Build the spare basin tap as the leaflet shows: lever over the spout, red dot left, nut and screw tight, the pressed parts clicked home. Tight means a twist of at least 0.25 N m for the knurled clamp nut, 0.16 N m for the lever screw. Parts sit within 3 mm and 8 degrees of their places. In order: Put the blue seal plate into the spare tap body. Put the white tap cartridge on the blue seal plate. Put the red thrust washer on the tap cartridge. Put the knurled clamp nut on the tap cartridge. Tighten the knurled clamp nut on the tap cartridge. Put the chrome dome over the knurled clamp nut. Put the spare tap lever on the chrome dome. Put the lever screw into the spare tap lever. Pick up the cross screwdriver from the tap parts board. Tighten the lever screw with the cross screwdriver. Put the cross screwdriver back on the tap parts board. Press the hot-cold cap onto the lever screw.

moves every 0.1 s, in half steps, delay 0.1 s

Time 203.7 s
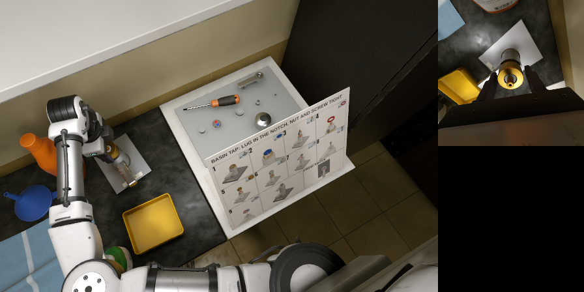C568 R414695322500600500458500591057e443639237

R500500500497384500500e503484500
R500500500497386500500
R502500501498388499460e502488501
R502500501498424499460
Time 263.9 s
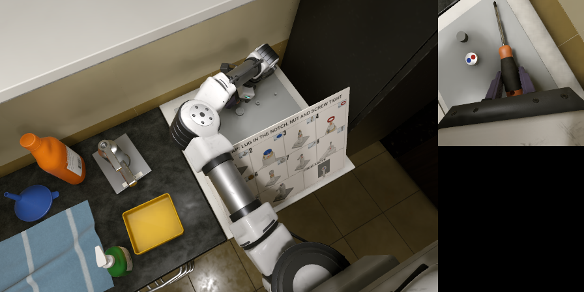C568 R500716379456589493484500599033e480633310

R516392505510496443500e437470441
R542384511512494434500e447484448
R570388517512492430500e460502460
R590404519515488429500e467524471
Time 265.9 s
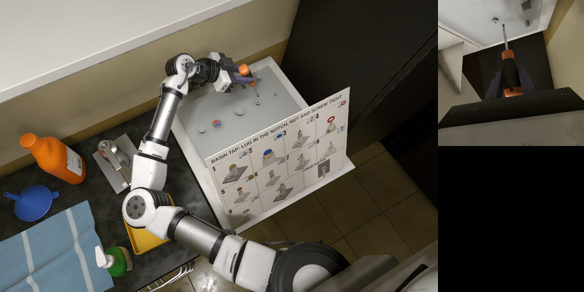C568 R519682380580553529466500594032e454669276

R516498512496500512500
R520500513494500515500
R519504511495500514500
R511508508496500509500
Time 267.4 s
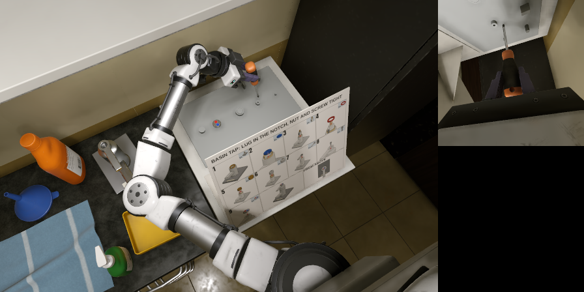C568 R523684383573563526466500594032e456663282

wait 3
R500502500
R498506499499500502500
R497508500496500512500
R496510499492500524500
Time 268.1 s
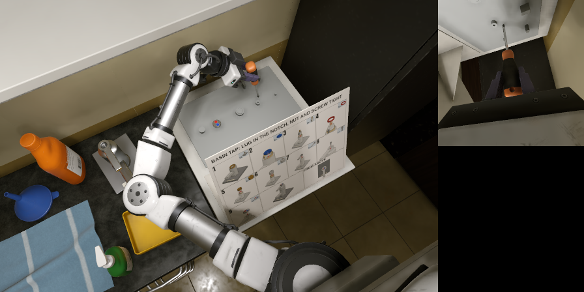C568 R523684383572564526466500594032e456661283

R492512497489500532500
R486512495487500535500
R484512495487500538500
R486512495487500538500e515432524
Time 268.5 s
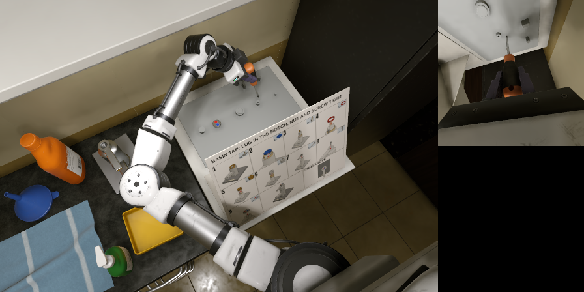C568 R520686382556580520466500594032e457649287

R488510496488500533500
R492508497490500530500
R512502504489500532500
R533496509488500533500
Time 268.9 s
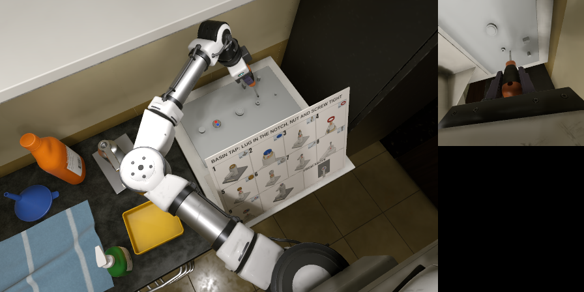C568 R518687381536592513466500594032e462638293

R546494515488502536500
R550498517485502536500
R548502516488500533500e578456560
R540506513490500527500
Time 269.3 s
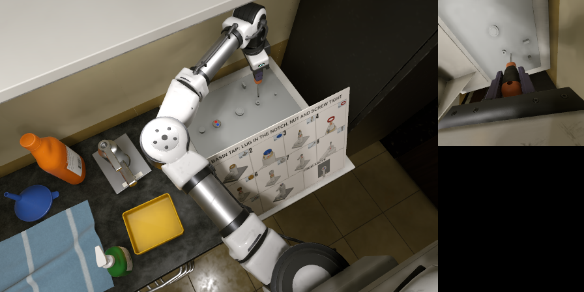C568 R527684384510599504466500594032e477627306

R525506506493500517500
hold
hold
hold
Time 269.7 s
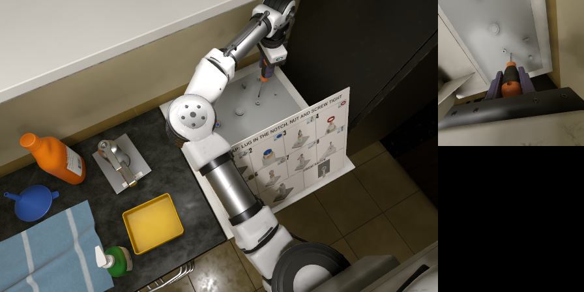C568 R531684386500600501466499594032e483625310

R500506500498500499509
hold
R498510499
R500512497
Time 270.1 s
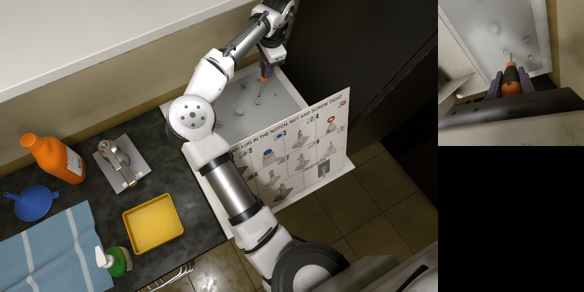C568 R531684386500600500466500594032e483625310

R498516499
R497520498
R497524498
R497526498
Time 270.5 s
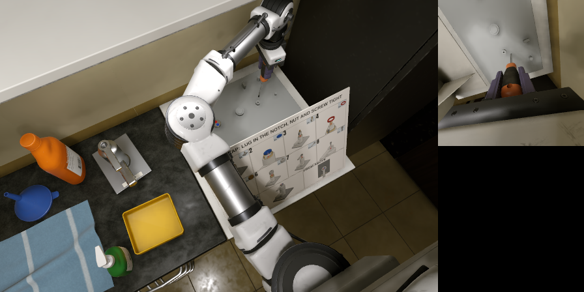C568 R530686385500600501466500594032e482626309

R498524499
R498520499
R500518500
R500516500
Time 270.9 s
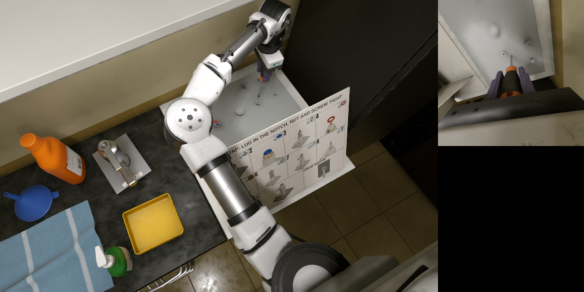C568 R530689385500600500466500594032e481628309

hold
hold
hold
R498478499500500500490
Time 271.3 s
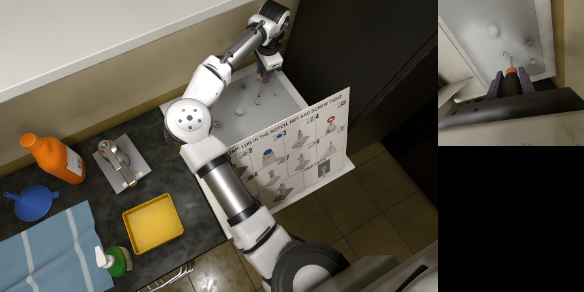C568 R530691385500600500466500594032e481629310

R491452496
R466434482e479462472
R435434464500496500500e457458451
R410444453500494500500e440466433
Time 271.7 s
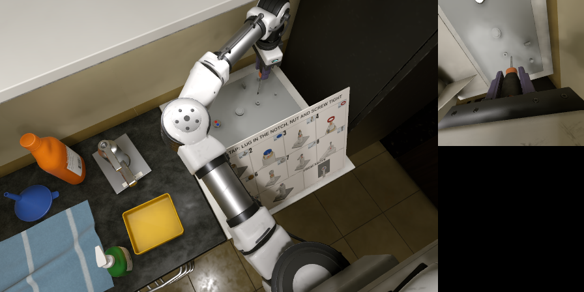C568 R525681382500600500465500594032e476622304

R398460447498492499500e436476428
R394468444498492499500e437482421
R396470443500490500500e442486420
R393468443500490500500e451484419
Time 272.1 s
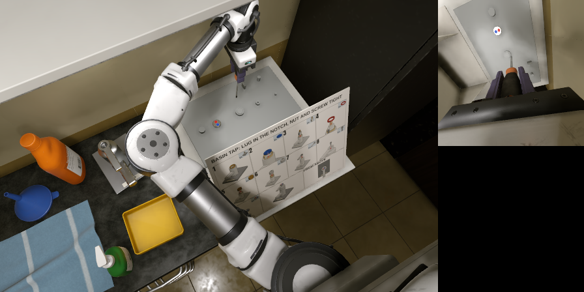C568 R503672370501600500460500591032e463618287

R393468443500490500500e458484419
R394468444500490500500e463490423
R396470443500490500500e469490425
R394470441498490499500e475490427
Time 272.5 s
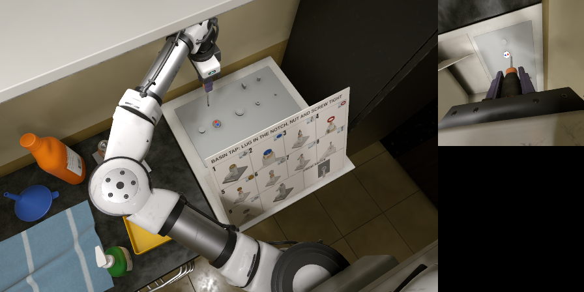C568 R480665358501600501453500588032e454615269

R393470443497490500500e480492430
R394468444499490502500e484492434
R394470444500488500500e488492439
R396470443500490500500e490496443
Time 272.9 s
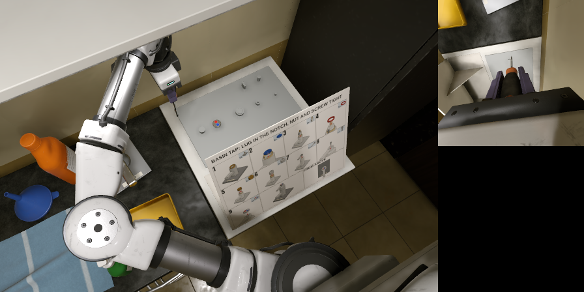C568 R457659345501600500446500584032e451613255

R396470443500490500500e493496452
R396476443500490500500e494498461
R399480445500492500500e496500465
R415486454500494500500e497500478
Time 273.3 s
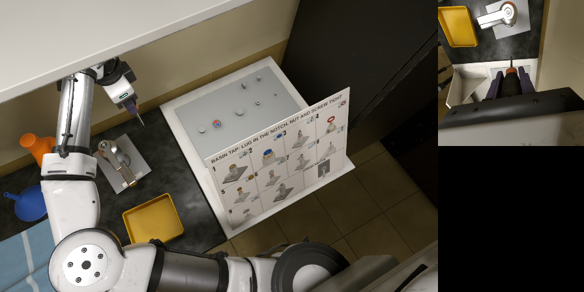C568 R435653333501600500440501580032e449613245

R432492464499496502500e498504483
R444498471499496502500e498502489
R452500474
R458498476
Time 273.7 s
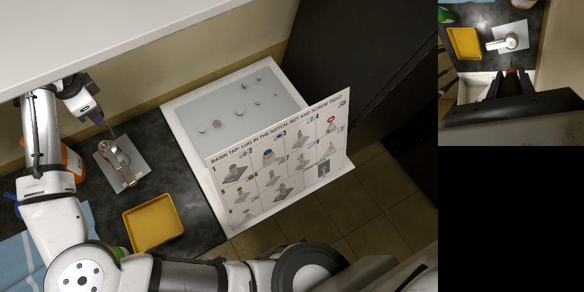C568 R420651325501600500437501578032e449614242

R464500481500500500500
R478500489
hold
hold
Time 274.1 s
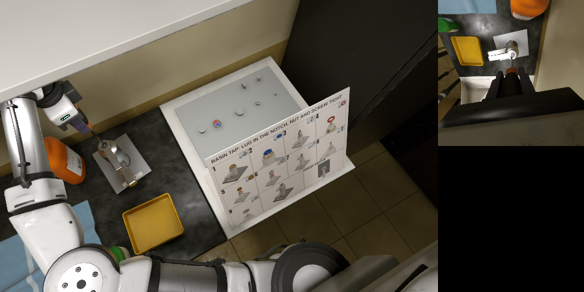C568 R414651321501600500437501578032e448615242

hold
R499502502
R496506505
R498508503
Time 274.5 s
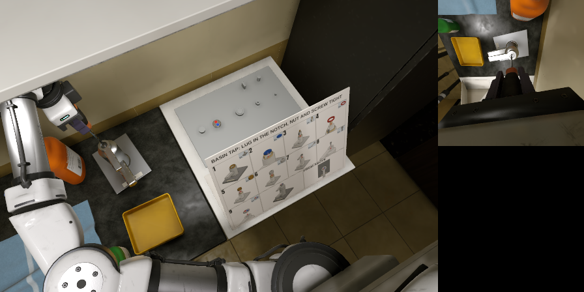C568 R414652322501600499437501578032e448615242

R499510502
R498510499
R500508500
R499508502500500500500
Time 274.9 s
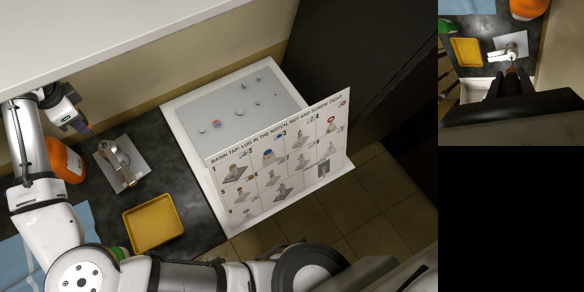C568 R413653321501600499437501578032e448616242

hold
hold
hold
R499508502502548501500e498504499
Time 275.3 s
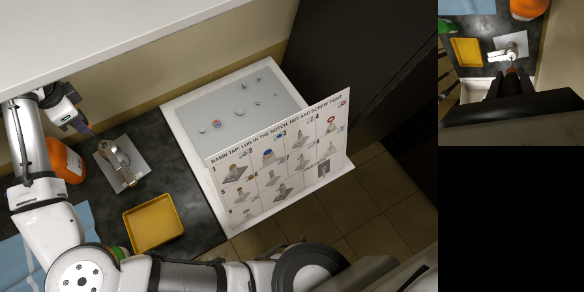C568 R413653322501600499437502578032e448616242

R499508502503594500500e497512498
R499506502503612500500e494516501
R499506502503616500500
R500506503503616500500e496514502
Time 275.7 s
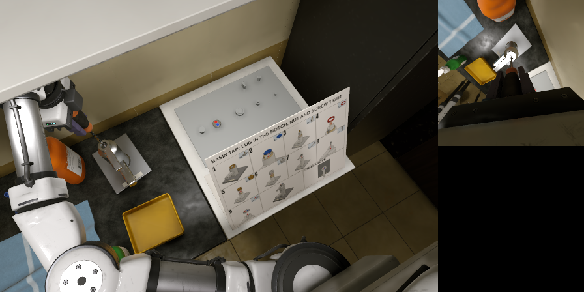C568 R413653322500600498509502600032e447618243

R500506503504616501500
R502506501504616501500
R499506502504616501500e495514496
R500506503503616500500e498506499
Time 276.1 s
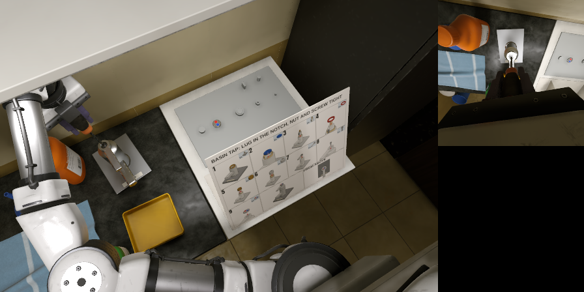C568 R414653322499600499581501559032e446621243

R500506503503614502500e503492490
R502506501503614502500e502494491
R500508500504616501500
R500508500503616500500e495514496
